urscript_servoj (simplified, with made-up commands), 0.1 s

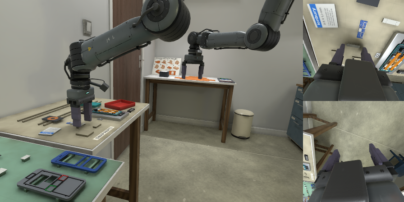R joints 8 -4 -12 89 -14 -98 27, 462 -120 165, 0 0 -100, 0 -100 0, 94. L joints -19 -7 47 93 -33 -72 44, 192 453 25, 0 0 -100, 86 -51 0, 53. Torso joints 647. Base. Camera -489 376 268, 94 -26 -24, -25 -97 4
right: servoj([0.1331, -0.0632, -0.2176, 1.5573, -0.2458, -1.7051, 0.4681])
right: rq_move(0)
left: servoj([-0.3322, -0.1179, 0.8205, 1.6202, -0.5702, -1.2583, 0.7687])
left: rq_move(111)
set_torso([0.647])
set_base([0.000, 0.000, 0.0000])

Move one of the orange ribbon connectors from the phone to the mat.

left: servoj([-0.3245, -0.1582, 0.8038, 1.7076, -0.5752, -1.3311, 0.7893])
left: rq_move(216)
set_base([0.000, 0.000, -0.0001])
